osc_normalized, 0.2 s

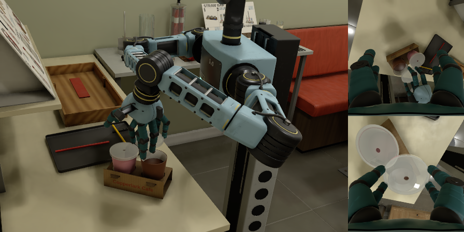R 346 130 166, -1 -2 -100, -87 -49 1, 77, tips 19 -46 131, 19 47 132, -19 48 131, -19 -47 131. L 428 286 271, 22 -26 -94, 60 -72 34, 112, tips 19 65 131, 19 -66 132, -19 -66 131, -19 66 131. Base. Camera 544 1107 769, -24 -85 -47, -97 24 5

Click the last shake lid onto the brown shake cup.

[-0.031, 0.128, -0.049, 0.005, -0.002, 0.011, -0.12, 0.000, 0.000, 0.000, 0.000, 0.000, 0.000, 0.000, 0.000, 0.000, 0.000, 0.000, 0.000, -0.001, 0.002, 0.000, 0.000, 0.000, 0.000, -1.00, 0.000, 0.000, 0.000, 0.000, 0.000, 0.000, 0.000, 0.000, 0.000, 0.000, 0.000, 0.000, 0.000, 0.000, 0.000]
